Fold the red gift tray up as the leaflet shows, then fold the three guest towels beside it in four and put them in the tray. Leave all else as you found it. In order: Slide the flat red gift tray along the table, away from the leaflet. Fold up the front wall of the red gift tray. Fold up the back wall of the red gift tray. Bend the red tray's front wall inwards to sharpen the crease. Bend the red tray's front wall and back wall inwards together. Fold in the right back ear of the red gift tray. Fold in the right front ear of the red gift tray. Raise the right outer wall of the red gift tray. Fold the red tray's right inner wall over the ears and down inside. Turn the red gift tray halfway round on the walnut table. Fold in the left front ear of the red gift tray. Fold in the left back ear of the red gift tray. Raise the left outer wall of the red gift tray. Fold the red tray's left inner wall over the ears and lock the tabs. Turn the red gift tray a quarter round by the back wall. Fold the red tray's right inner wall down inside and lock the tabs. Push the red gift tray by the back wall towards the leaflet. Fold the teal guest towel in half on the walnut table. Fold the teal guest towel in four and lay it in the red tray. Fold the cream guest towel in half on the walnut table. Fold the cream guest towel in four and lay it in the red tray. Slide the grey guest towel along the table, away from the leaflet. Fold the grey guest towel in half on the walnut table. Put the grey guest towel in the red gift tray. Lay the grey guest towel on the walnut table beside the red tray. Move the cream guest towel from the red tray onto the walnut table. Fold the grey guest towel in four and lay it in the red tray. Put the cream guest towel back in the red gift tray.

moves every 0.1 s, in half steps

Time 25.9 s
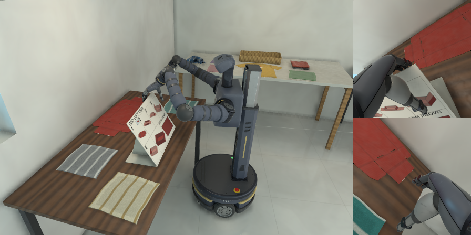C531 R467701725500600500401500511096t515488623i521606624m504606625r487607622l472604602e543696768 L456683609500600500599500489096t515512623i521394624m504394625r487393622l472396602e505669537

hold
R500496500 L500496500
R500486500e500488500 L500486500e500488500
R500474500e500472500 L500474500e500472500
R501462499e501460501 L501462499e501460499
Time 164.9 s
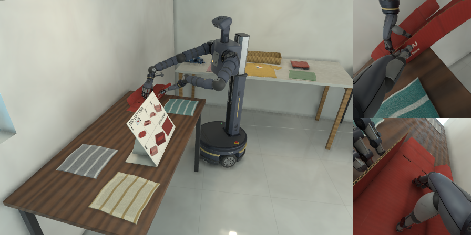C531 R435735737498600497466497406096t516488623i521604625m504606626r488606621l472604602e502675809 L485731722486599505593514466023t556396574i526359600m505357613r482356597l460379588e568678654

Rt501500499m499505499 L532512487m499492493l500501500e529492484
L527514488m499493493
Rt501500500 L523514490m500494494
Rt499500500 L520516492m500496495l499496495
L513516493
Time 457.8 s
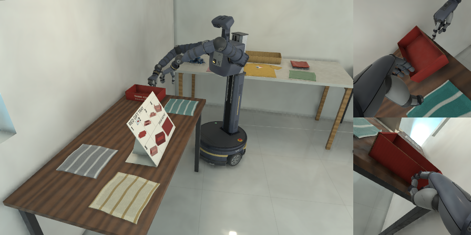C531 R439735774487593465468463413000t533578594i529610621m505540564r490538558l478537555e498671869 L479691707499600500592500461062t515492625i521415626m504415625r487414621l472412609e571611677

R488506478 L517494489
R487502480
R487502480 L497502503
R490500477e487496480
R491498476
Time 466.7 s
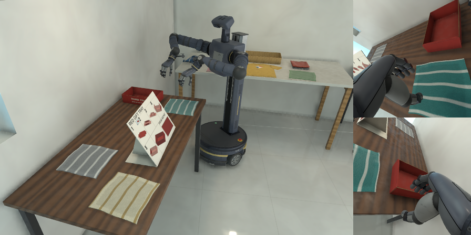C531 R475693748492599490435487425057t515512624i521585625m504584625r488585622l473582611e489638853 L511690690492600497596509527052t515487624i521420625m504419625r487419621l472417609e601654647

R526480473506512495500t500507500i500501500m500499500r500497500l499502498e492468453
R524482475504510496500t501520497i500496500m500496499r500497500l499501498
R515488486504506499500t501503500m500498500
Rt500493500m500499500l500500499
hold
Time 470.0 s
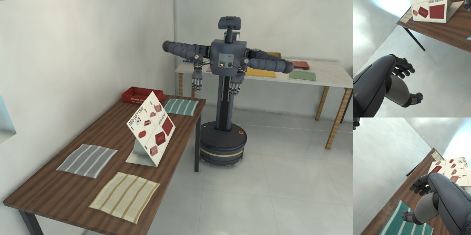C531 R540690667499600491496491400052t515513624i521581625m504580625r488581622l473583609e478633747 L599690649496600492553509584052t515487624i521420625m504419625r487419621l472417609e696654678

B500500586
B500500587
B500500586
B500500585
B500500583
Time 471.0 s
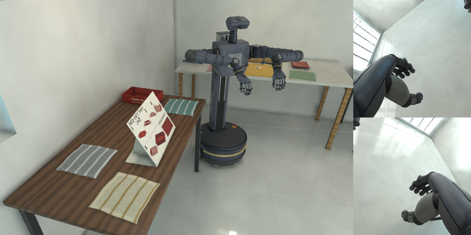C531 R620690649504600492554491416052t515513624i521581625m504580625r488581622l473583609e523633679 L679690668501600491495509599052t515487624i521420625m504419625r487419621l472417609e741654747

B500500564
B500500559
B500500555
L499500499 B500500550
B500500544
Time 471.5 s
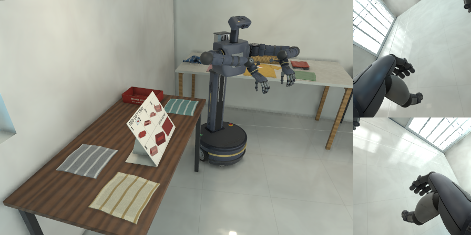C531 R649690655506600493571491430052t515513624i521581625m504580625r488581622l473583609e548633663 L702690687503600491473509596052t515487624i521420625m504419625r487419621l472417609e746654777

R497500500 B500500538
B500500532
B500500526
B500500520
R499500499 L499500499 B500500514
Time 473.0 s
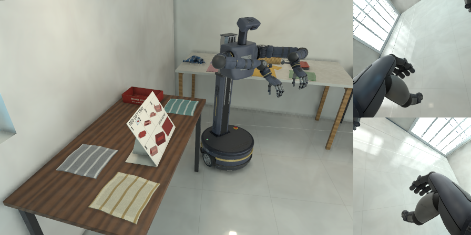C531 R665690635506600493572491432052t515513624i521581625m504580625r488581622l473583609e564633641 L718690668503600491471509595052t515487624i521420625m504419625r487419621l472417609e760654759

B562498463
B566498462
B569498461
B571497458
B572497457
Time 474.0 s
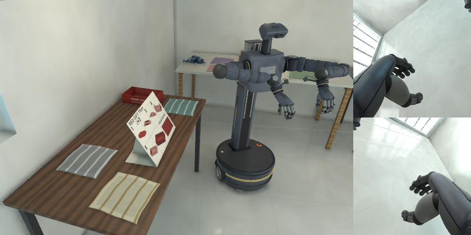C531 R653690560504600492549491413052t515513624i521581625m504580625r488581622l473583609e559633597 L714690576500600491501509600052t515487624i521420625m504419625r487419621l472417609e781654650

B560498466
B555498470
B549498472
B542499476
R500498503 B535499481
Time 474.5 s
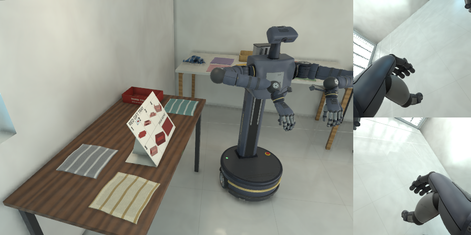C531 R643690533503600492538491408052t515513624i521581625m504580625r488581622l473583609e554633580 L705690541499600491513509599052t515487624i521420625m504419625r487419621l472417609e780654608

B528499484
L501498504 B521499488
B513499494
hold
B500500496
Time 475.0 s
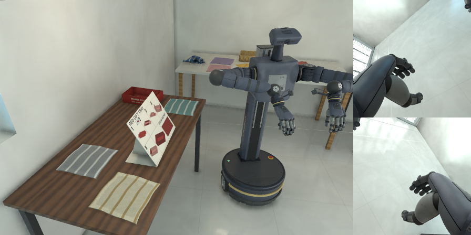C531 R639690524503600492535491407052t515513624i521581625m504580625r488581622l473583609e552633574 L701690530499600491516509598052t515487624i521420625m504419625r487419621l472417609e779654594

B500500490
B501500483
R500502497501500499500 B502499478
R497502497 B502499473
B503499468
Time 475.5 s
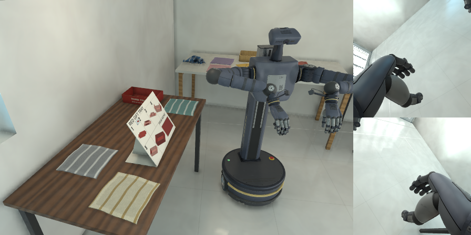C531 R631690525503600492529491405052t515513624i521581625m504580625r488581622l473583609e547633580 L693690527498600491522509597052t515487624i521420625m504419625r487419621l472417609e775654586

B503499463
B504499459
L497500500 B504499454
B505499449
R499500501 L497500500500502500500 B505499444
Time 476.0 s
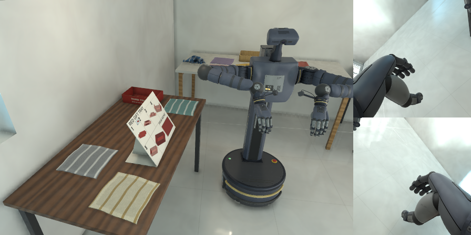C531 R610690529501600491513491401052t515513624i521581625m504580625r488581622l473583609e535633597 L672690521497600492538509592052t515487624i521420625m504419625r487419621l472417609e761654565

B505499440
B505499437
B506499433
B506499429
B507499426
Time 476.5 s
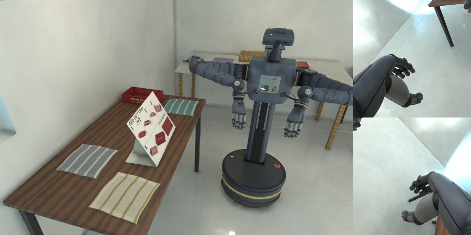C531 R579690541499600491489491401052t515513624i521581625m504580625r488581622l473583609e524633626 L637690518495600493560509580052t515487624i521420625m504419625r487419621l472417609e735654540

B507499423
B507499421
R499500501 B506499418
B507499416
B507499415
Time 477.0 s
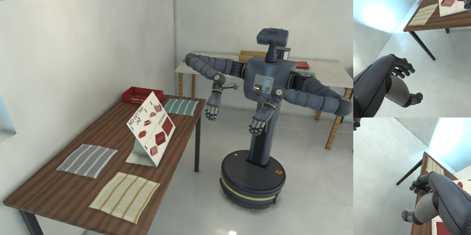C531 R548690566497600492460491409052t515513624i521581625m504580625r488581622l473583609e520633663 L596690526493600495581509558052t515487624i521420625m504419625r487419621l472417609e696654518

B507499415
B507498414
R501498501 B507498413
L500498503 B507498413
B507498414
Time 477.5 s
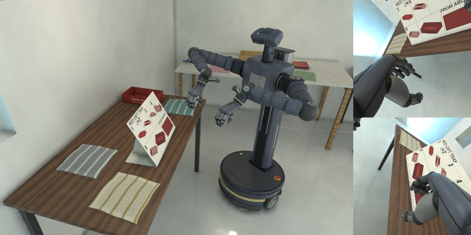C531 R523690602494600493433491426052t515513624i521581625m504580625r488581622l473583609e528633703 L557690549492600497595509530052t515487624i521420625m504419625r487419621l472417609e649654508

B507498415
B507498417
B507498418
B507498420
B506498423
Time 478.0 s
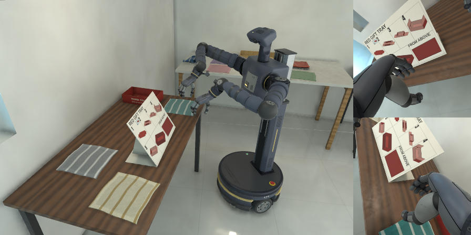C531 R512690642493600496413491451052t515513624i521581625m504580625r488581622l473583609e548633736 L527690581491600500600509499052t515487624i521420625m504419625r487419621l472417609e602654514

B505498426
L501500499 B505498428
B505498430
B505498434
B505498439
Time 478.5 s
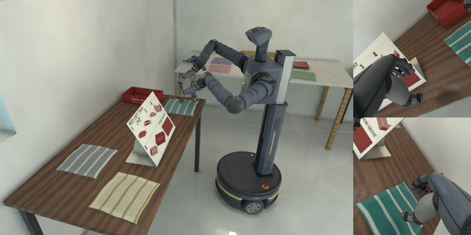C531 R512690677492600498403491475052t515513624i521581625m504580625r488581622l473583609e572633759 L511690615491600502596509472052t515487624i521420625m504419625r487419621l472417609e566654530

R500500497 B504498443
B503498447
B503498451
L501498499 B503498455
B503498461
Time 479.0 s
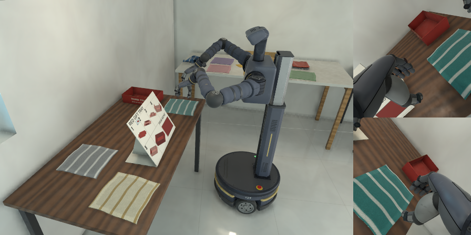C531 R519690702491600499401491494052t515513624i521581625m504580625r488581622l473583609e593633770 L506690641492600504589509455052t515487624i521420625m504419625r487419621l472417609e543654548

L500500497 B502498466
B502498472
R500498497 B501498478
B501498483
R500500497 L500500497 B500498488
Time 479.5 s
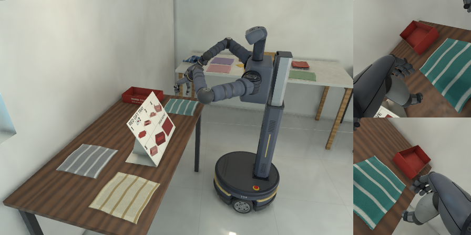C531 R523690713491600500400491504052t515513624i521581625m504580625r488581622l473583609e604633774 L505690654492600504584509446052t515487624i521420625m504419625r487419621l472417609e533654557

hold
hold
hold
hold
hold
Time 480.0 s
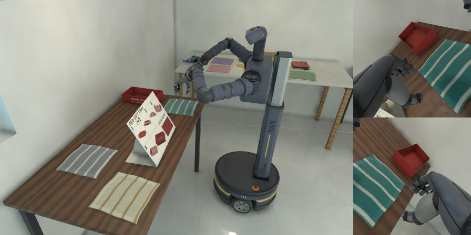C531 R524690714491600500400491505052t515513624i521581625m504580625r488581622l473583609e605633775 L505690655492600505583509445052t515487624i521420625m504419625r487419621l472417609e533654558

R466522502500498497500t500502500i500499500r500498500l500499500 L470526517499502499500t500497500i500501500r500501500l500502500 B500500500
R432546503500496494500t501508500i500496500m500498500r500497500l500497500 L441552533497504497500t500492500i500504500m500502500r500503500l500503500
R418558505500494494500t500504500i500498500m500499500 L428566540497504494500t500496500i500502500m500501500
R421556506499494496500t501513499i500493500m500496500r500497500l500497500e450520473 L431562540497504494500t501488498i500507499m500504499r500503500l500503500
R429550506500494497500t500501500i500499500m500499500 L441556536496506496500t500499500i500502500m500501500l500502500
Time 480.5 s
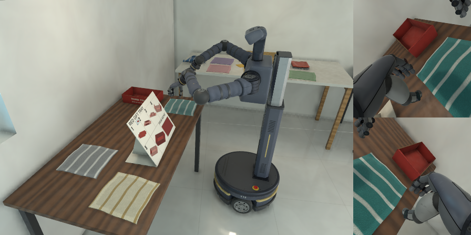C531 R509701715496600500400496501043t515520624i521577625m504579625r488578622l473580609e594638769 L492702662497600502582504443043t515480624i521424625m504421625r487422621l472420609e529659567

R436546505500494497500t500508499i500495500m500497500r500498500l500498500 L445552532497506497500t500492499i500505500m500502500r500503500l500503500
R440548506502494496500t499495501i500501500 L447550528497504497500t499505501i500500501m500502501r500502500e488514543
R443548506502494496500t499497501i500499500m500497500r500498500l500498500 L451552524496504496500t500498500i500502500m500501500r500503500l500502500
R447546505500494497500 L457548521497506497500t500492499i500505499m500503500
R455542504500494497500t500499500i500498500m500497500r500497500l500497500 L464546517499504496500t500501500i500501500m500504500r500502500l500502500
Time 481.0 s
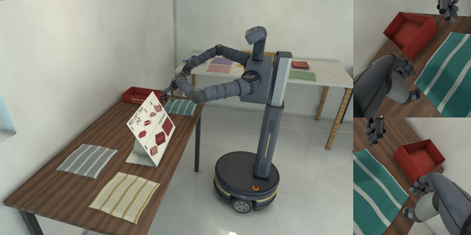C531 R493714716500600500400500495040t515520625i521574625m504575625r488576622l472577609e583645761 L478716669501600499579499439034t515475624i521428625m504424625r487426621l472424609e526664579

R462540503499494496500t500505499i500498500m499500500 L468542513497504497500t500499500i500502500m500501500
R467540503499496496500t500502500m500498500r500498500 L471542510t500505501i500499500m500503500r500501500l500502500
R472540505500498497500t500505499i500498500m500499500 L476542509r500501500
R474538505t500499500m500498500r500499500l500499500 L479540506r500502500l500501500
R479536506t500499500e481520479 L484534504r500501500
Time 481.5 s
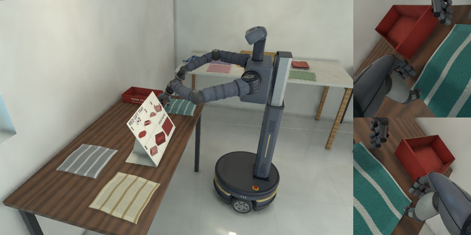C531 R484725717504600500400504492033t515524624i521571625m504572625r488573622l472575609e576654755 L471727672503600497578496437034t515477624i521429625m504428625r487428621l472426609e526670586

R483534508m500501500r500499500l500499500 L489530502m500501500
R486530505t500504500i500498500m500499500 L491524503500500500500
R491526505t500499500i501500500m500501500 L494518503
R494520503t500499500m500498500 L496514501
R494516503t500498500i500501500m500499500 L497510500
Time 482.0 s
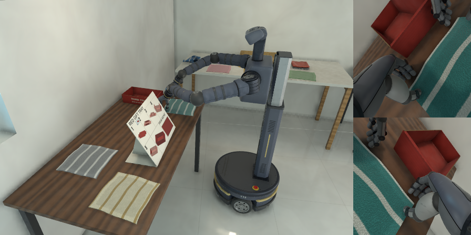C531 R481732719503600500400503492034t515523624i521571625m504572625r488572622l472574609e574658751 L469734673503600498578496437033t515477624i521429625m504429625r487428621l472426609e526673589

R497514500 L500508500
R499510501 L500506500
R500506500
R500506500
hold
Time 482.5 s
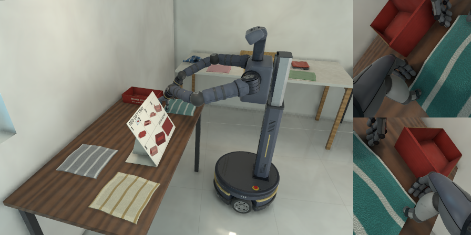C531 R480735719503600500400503492034t515522624i521571625m504571625r488572622l472574609e573660750 L468735673503600498578496437034t515477624i521429625m504429625r487428621l472426609e526674589

hold
Rt500502500i500498500m500498500r500498500l500498500 L501504499t500498500i500502500m500502500r500502500l500502500
R503504500t501505499i500497499m500499500r500494500l500494500 Lt500494499m500501500r500505500l500506500
Rt500503500i500497500m500497500r500497500l500496500 L501504499t500497500m500503500r500503500l500503500
R503504500t501504500i500498500m500499500r500495500l500495500 L503504497t500495499i500501500m500501500r500504500l501505500
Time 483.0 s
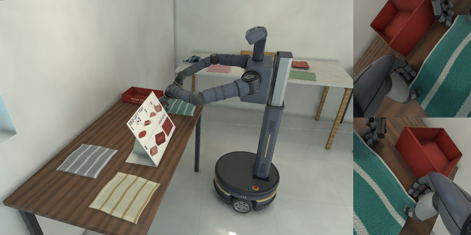C531 R481735719503600500400503492029t515525624i521568625m504569625r488568622l472569609e573660751 L469735672503600498578496437028t515474624i521431625m504431625r487432621l472430609e526674589

R503504500t501513497i500494499m500497499 L503504497t501486497i500507499m500504499r500503500
R504504502t503524493i500488497m500494498r500496500l500497500 L503504497t503476492i499512497m500506498r500503500
R504504502t503526491i500487496m500493498l500497500 L503502497t503475491i499513496m501507498r500503500l500502500
R504502502i500490497m500493499r500497500l500497500 L502502496i499510497m501507498r500503500l500503500
R504500502t501511496i499491498m500495500r500496500l500496500 L502500496t501492497i500507498r500504500l500504500
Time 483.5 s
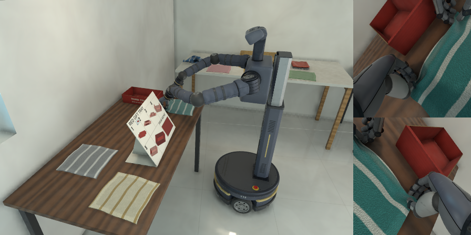C531 R482735719503600500400503492002t517544619i521560623m504561623r488563622l472564609e574660752 L470736671503600497578496437000t517450616i520441623m505440623r487437621l473435609e526674588

R506500500t501511496i499490498m500496500 L503498497t501495499m500504500l500504500e499492496
R506500500t501512495i499489497m500496499r500496500l500497500 L506498497t501495499i500508498m500503500r500503500l500503500
R507500502t501514494i500488496m500495498r500496500l501496500 L506498497t498513508i500498503m499499503r500504500l500505500
R507502502i500487496 L506500495t498512507i500498502m499500502r500504500l500505500
R508502500t502515494m501495499l500497500 L506500495t499509505i500501501m500501502r500505500l500505500
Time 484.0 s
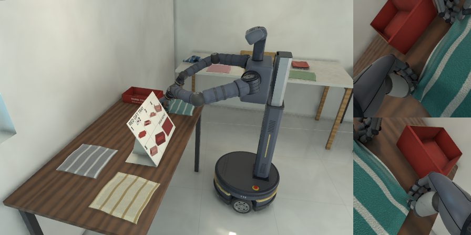C531 R484735719503600500400503492000t517544620i521559624m504558623r488557622l473559609e575659753 L471735671502600498578497437003t516458623i521440625m504442625r487443621l472442609e526673586

Rr500498500 Lt499500501i500504500m500504500r500505500l500505500
Rt501515493i499486495l500498500 Lt499498501m500504500r500505500l500505500
Rt501516493i499485495m500494498r500498500l500498500 Li500505500m500505500r500505500l500505500
Lt499497500i500505500m500504500r500505500l500505500
Rr500499500 Lt499497500i500505500m500505500r500505500
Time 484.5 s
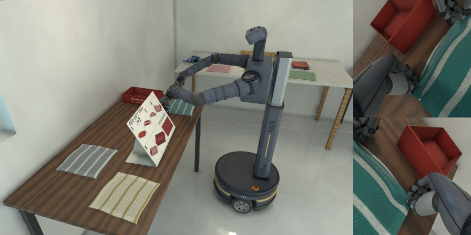C531 R484735719503600500400503492000t517544621i522559625m504557624r488555622l472556609e575659753 L472735670503600498578497437000t516457624i521445626m504448625r487451622l472450609e526673586

Rt501518492i498484494m500494498r500498500l500499500 L499504499t499496500i500506499m500505500
Li500507499m500505500
Rl500499500 Lt500495498i500506498m500502499
Rm501494498l500499500 L499504499500500500500t500488496i499510497m500504498
L499502499501500501500t500493497i499506498m500501499r500497500l500498500
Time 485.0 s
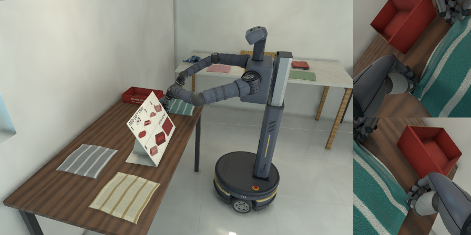C531 R484735719503600500400503492000t517544621i521559625m504557625r488553622l472555609e575659753 L472735670502600498578497437000t515455625i521447626m503451626r487453622l472451609e526673586

Ri499483494 L499498499504500504500t500499499i499502499m500498500r500495500l500496500
R501504501t501519491m500493497r500499500 L499496499505500506500t500510499i500492500m500492499r500490500l501492500
Rl501499500 L499496501505500506500t500503500i500498500m500496500r500495500l500495500
L499498501504500504500t501511499i500495498m500490500r500491500l500491500
L500500503504500504500t500504500i500498499m501496500r500497500l500495500
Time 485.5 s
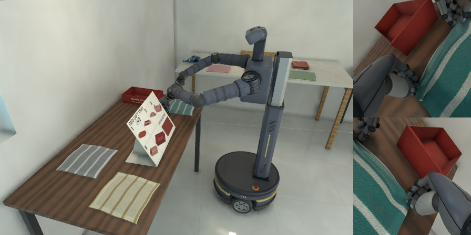C531 R484735719503600500400503492000t517544622i523559626m504556625r488552622l473554609e575659754 L471734670498600502578503437006t515464624i521445625m504442625r487442621l472441609e527674583

Ri497483493l500499500 L497502503t500510500i500490500m501490500r500490500l499490500
Rr500499500 L496504504503500503500t500503500i500495500m500497500r500496500l500496500
L496506504t500508500i500491500m500492500r500491500l500491500
L496508504501500501500t500504500i500497500m500497500r500497500l501497500
L494508505500500503500t500509500i500493500m500494500r500494500l500493500
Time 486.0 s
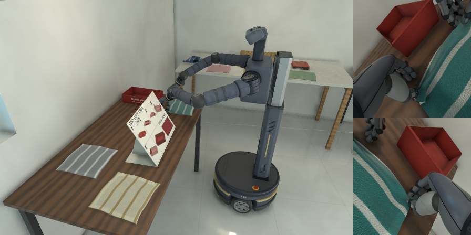C531 R484735719503600500400503492000t516544621i520559626m504555624r488551622l473553609e575659754 L470735671495600504578506437023t515472624i521434625m504434625r487433621l472431609e527675583

L494506505500500503500t500508500m500496500l500496500
L490508504t500507500
L487508504
L486508505
L483508505
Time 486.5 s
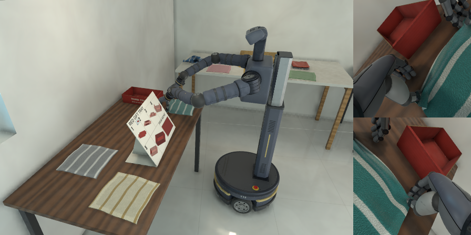C531 R484735719503600500400503492000t516544621i520559626m504555624r488551622l473553609e575659754 L467735673495600504578507437036t515481624i521430625m504430625r487430621l472428609e527675586

L479508503
L477508505t500497500
L476508506
L477508505t499495501
L484508504t499495501
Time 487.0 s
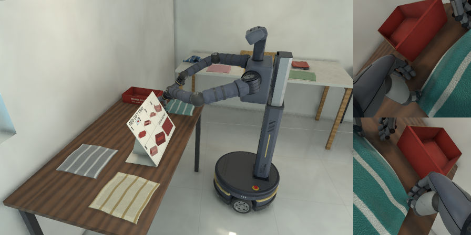C531 R484735719503600500400503492000t516544621i520559626m504555624r488551622l473553609e575659754 L462734674495600504578507437034t515479625i521430625m504430625r487430621l472428609e526675590

L493508501
Lt500496500
Lt500496499
hold
L499500499
L499492499
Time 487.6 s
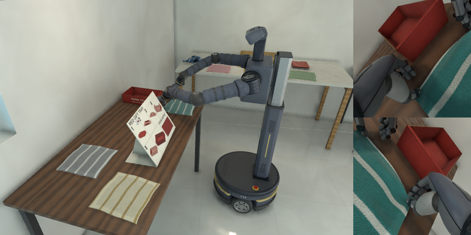C531 R484735719503600500400503492000t516544621i520559626m504555624r488551622l473553609e575659754 L462734674495600504578507437030t515475624i521430625m504430625r487430621l472428609e526675591

L500486500500500497500
L504484499t500502500i500499500m500499500r500498500l500499500
L514486498497500497500t500503500
L523492495496500496500t500504500i500498500m500498500r500498500l500498500e499486487
L526496495496500496500
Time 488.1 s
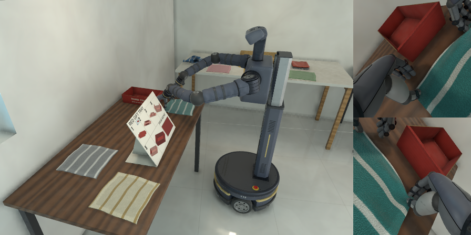C531 R484735719503600500400503492000t516544621i520559626m504555624r488551622l473553609e575659754 L465731673498600502578503437034t515478624i521429625m504429625r487428621l472426609e526672589

L524500494497500497500
L520508495497500497500
L511514498497500497500
L506516500
L501514501
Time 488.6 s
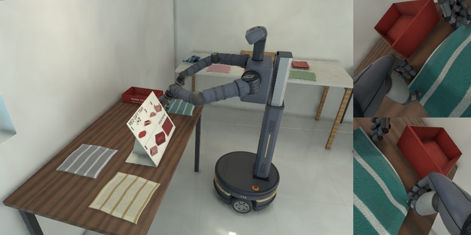C531 R484735719503600500400503492000t516544621i520559626m504555624r488551622l473553609e575659754 L469733672500600500578500437036t515478624i521428625m504428625r487428622l472426609e526673587

L500512500
L500510500
L500508500
L499508501
Lr500503500l500503500
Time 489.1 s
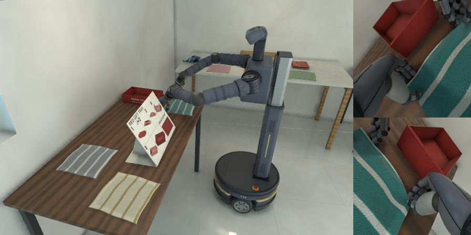C531 R484735719503600500400503492000t516544621i520559626m504555624r488551622l473553609e575659754 L469735673499600500578501437036t515479624i521428625m504428625r487428622l472426609e526674587

L500508500t501491499i500504500m500502500r500505500l500505500
L501508499t502481496i500509499m500505499
Lt503473493i500512497m500507498r500503500
Lt502478493i500511497m500507498r500503500l500503500
L500504497t501491497m500505499r500504500l500504500
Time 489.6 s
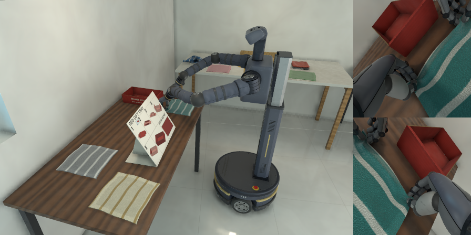C531 R484735719503600500400503492000t516544621i520559626m504555624r488551622l473553609e575659754 L469736672500600500578500437000t517453618i521441623m504435623r487434622l472432609e526674587

Lt499502501i500502500m500503500r500505500l500505500
L503500497t499507504i500499501m500501501r500504500l501504500
L503500497m500501501r500504500l501504500
L503502497t499505503i500499501
L503502497t499504502r500503500l500503500
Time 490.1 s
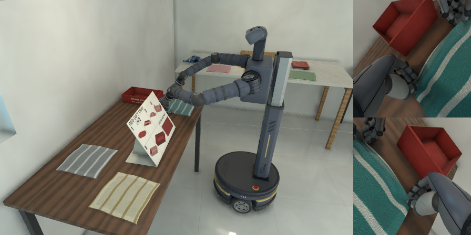C531 R484735719503600500400503492000t516544621i520559626m504555624r488551622l473553609e575659754 L470735672499600500578501437005t516459621i521440624m504438624r487440622l473438609e527674586

Lt499505502i500499501
Lt500506502l500502500
Lt500506502i500499501m500500501r500501500
Lt500506502
Lr500501500
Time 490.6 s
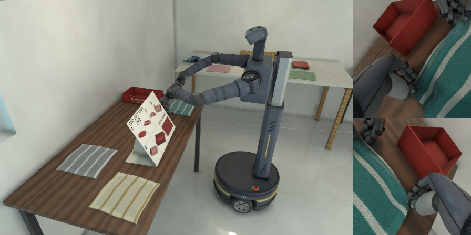C531 R484735719503600500400503492000t516544621i520559626m504555624r488551622l473553609e575659754 L470735672499600500578501437009t516462623i521439625m504438625r487442622l473440609e527674586

L499504501t499505501i500499500
L496500504500500500500t499507501i500498500m500499500r500497500l500497500
L496498507501500501500t499510502i500495501m500496500r500492500l500492500
L496496507503500503500t500509502i500495501m500495500r500491500l500492500
L497496508503500503500t500509501i500495500m500495500r500492500l500492500
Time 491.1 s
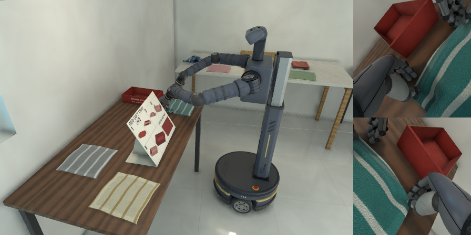C531 R484735719503600500400503492000t516544621i520559626m504555624r488551622l473553609e575659754 L469734673498600501578502437022t515471624i521434626m504434625r487434622l473433609e526674587

L497498506503500503500t500508501
L497500506503500503500t500507500i500497500m500498500r500497500l500497500
L497500503503500503500
L499504501503500503500t500504500m500499500l500499500
L499508501503500503500m500499500r500499500l500499500
